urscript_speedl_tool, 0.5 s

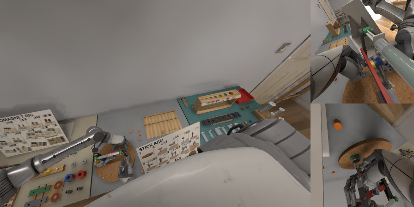R -197 770 134, -26 0 97, -62 76 -17, 2, tips 17 41 132, 27 58 135, 6 60 134, -11 46 60. L -225 765 185, 8 95 -30, -97 0 -26, 13, tips 16 -37 134, 27 -68 136, 7 -64 135, -11 -65 131. Base. Head -24 52. Camera 856, 0 79 61, 100 0 0

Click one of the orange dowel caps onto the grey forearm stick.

speedl(in_tool([0.001, 0.000, -0.001, 0.00, 0.00, 0.00]), a=5) # right
rq_move(183) # right
set_thumb([-0.008, -0.070, 0.024]) # right
set_index([0.006, 0.053, 0.012]) # right
set_middle([0.002, 0.048, 0.013]) # right
set_ring([0.000, -0.005, 0.021]) # right
speedl(in_tool([0.000, 0.000, 0.000, 0.00, 0.00, 0.00]), a=5) # left
rq_move(227) # left
set_thumb([0.000, 0.000, 0.000]) # left
set_index([-0.005, 0.009, -0.002]) # left
set_middle([0.000, 0.000, 0.000]) # left
set_ring([0.000, 0.000, 0.000]) # left
set_base([0.000, 0.000, 0.000])
set_head([0.00, 0.00])
